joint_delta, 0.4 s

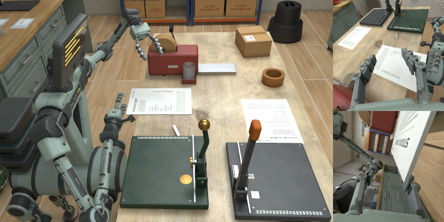R joints 35 36 -77 141 26 -19 107, 268 170 9, 6 100 0, 0 0 -100, 56. L joints 10 72 38 123 -57 82 -16, 415 267 205, 46 -73 -50, -85 -53 0, 70. Torso joints 280. Camera 581 -1051 903, -7 79 -61, 100 5 -4

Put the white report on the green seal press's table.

R414477572495433450510478
